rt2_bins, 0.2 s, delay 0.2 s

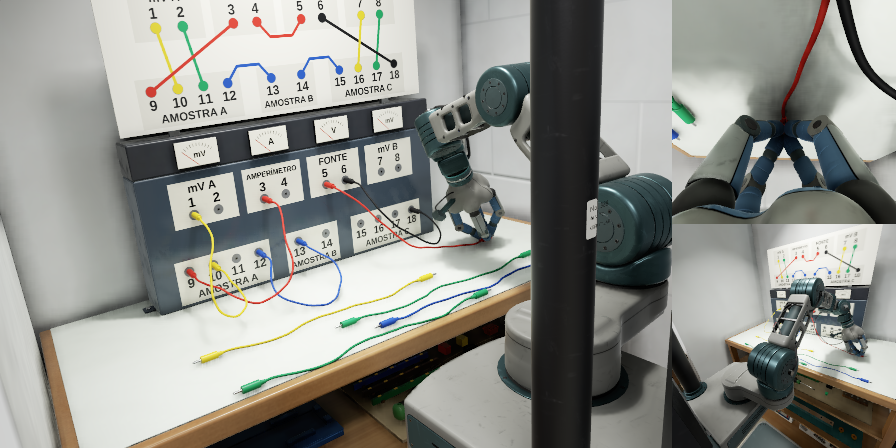R 534 -366 28, 3 -47 -88, 75 -58 33, 3, tips 0 -13 158, 13 0 158, 0 9 156, -10 0 156. Base. Camera -341 549 441, 83 -49 -28, -53 -84 -10

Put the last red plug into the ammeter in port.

0 114 141 137 128 128 143 255 128 125 131 132 128 133 128 132 133 124 128 133 128 128 128
